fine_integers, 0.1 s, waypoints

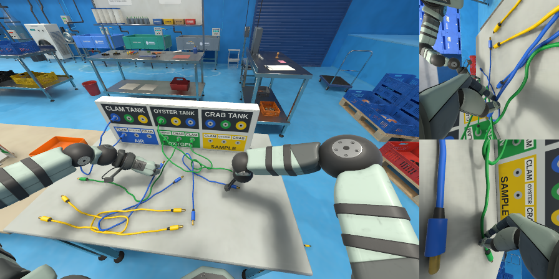R 553 -97 814, 22 -44 -87, 92 40 3, 0, tips 13 33 106, 13 46 106, 5 38 53, -8 36 47. L 465 274 869, 52 -19 -83, 28 96 -4, 0, tips 12 -28 104, 14 -43 105, 5 -38 53, -8 -36 47. Base. Head 7 41. Camera 137 12 1370, 74 9 -66, 12 -99 0
55344,-9693,81399,14777,22283,-3529,0,1274,3251,10562,1344,4617,10628,503,3810,5282,-844,3615,4686,46515,27372,86934,3539,25369,-1597,0,1248,-2814,10450,1400,-4268,10538,541,-3759,5325,-830,-3593,4695,0,0,0,1156,7230

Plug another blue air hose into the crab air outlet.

55318,-9730,81330,14779,22292,-3529,7,1576,5960,9307,1926,1883,9240,503,3811,5272,-842,3619,4678,49161,31995,88869,2086,25414,-1145,44,1545,-5180,9462,1902,-1956,9334,541,-3715,5350,-825,-3510,4763,62,10,-8,1156,7230
